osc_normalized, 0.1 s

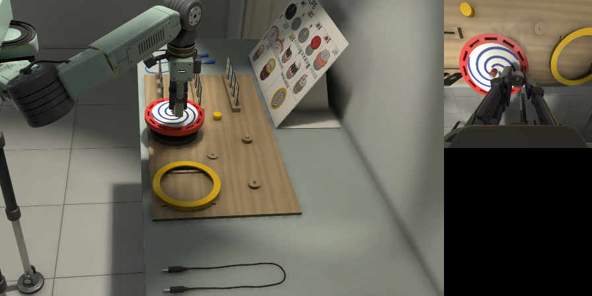R 620 -89 126, 0 -1 -100, 0 -100 1, 22. Base. Camera 509 -1135 826, 17 77 -61, 99 -15 9

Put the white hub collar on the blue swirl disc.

[-0.003, 0.086, -0.001, 0.000, 0.000, 0.000, 0.78, 0.000, 0.000, 0.000]
